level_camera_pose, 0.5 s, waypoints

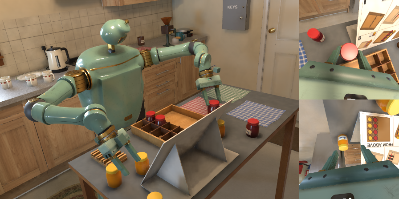R -114 561 719, 52 82 -26, 45 0 89, 70. L 259 527 1106, 14 83 -54, -97 1 -24, 51. Base. Camera 716, -4 40 91, 100 9 0
R472640430552582474545500589070 L565632527514583446403501476051 B500500500

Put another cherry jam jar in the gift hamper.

R471640430 L528636521514583446403501476041
